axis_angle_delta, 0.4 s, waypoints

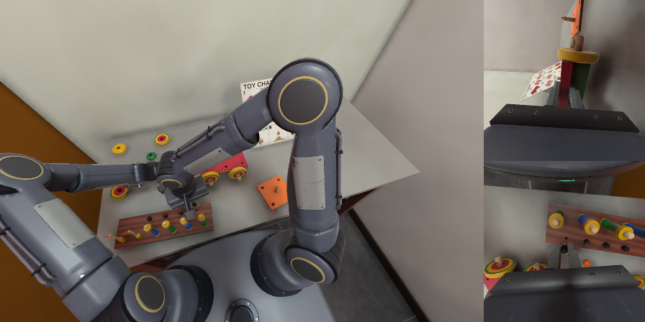R 303 65 90, 2 0 -100, -16 99 0, 13. L 467 18 76, 0 -99 -15, -1 15 -99, 17. Base. Camera 42 -20 670, 54 -17 -82, -29 -96 0

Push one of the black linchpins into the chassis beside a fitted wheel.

right position: 5.7 -13.5 1.3; rotation: 0.65 0.06 -0.76 9.1; gripper: 0.0
left position: 0.0 0.0 0.1; rotation: -1.00 0.05 0.00 0.8; gripper: 0.0
base: 0.0 0.0 0.0
